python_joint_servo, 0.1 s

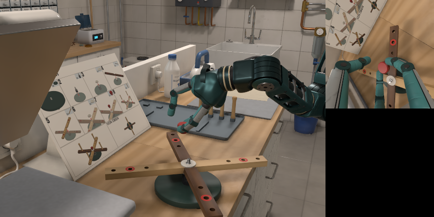R joints -83 16 106 -58 -70 -132, 301 453 162, 53 26 -81, -72 -37 -59, 38, tips 0 -33 152, 21 12 156, -21 12 156. Torso joints 742. Base. Camera -286 1013 481, 72 -61 -33, -64 -77 1
arm.servo_j([-1.440, 0.281, 1.846, -1.018, -1.221, -2.310])
arm.gripper.move(0.038)
arm.move_thumb(0.000, -0.033, 0.152)
arm.move_index(0.021, 0.012, 0.156)
arm.move_middle(-0.021, 0.012, 0.156)
torso.move(0.742)
base.move(0.000, 0.000, 0.000)

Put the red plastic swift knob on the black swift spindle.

arm.servo_j([-1.523, 0.300, 1.804, -1.049, -1.231, -2.265])
arm.gripper.move(0.023)
arm.move_thumb(0.000, -0.034, 0.152)
arm.move_index(0.014, 0.008, 0.153)
arm.move_middle(-0.014, 0.008, 0.153)
